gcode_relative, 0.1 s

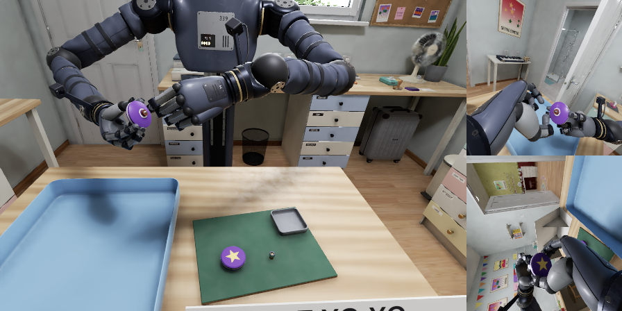R 574 -131 306, 25 83 49, 82 8 -56, 48, tips 15 17 124, 22 82 128, 6 79 125, -10 43 56, -22 42 51. L 597 -78 329, -25 -82 -52, -89 41 -21, 14, tips 16 -26 106, 18 -65 107, 7 -43 74, -10 -40 66, -21 -39 59. Base. Camera 1038 56 504, -85 2 -52, 0 100 4

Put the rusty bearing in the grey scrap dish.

T1 G91 G1 X0.0 Y0.0 Z0.0 A0.0 B0.0 C0.0 S33.5
T2 G91 G1 X-2.0 Y-5.3 Z-2.1 A0.0 B0.0 C0.0 S7.0
T2 M100 (thumb) -0.2 -6.6 -1.4
T2 M100 (index) 0.7 5.4 -2.6
T2 M100 (middle) -0.2 0.2 -2.5
T2 M100 (ring) 0.1 -0.4 -2.9
T2 M100 (little) -0.1 -1.2 -2.4
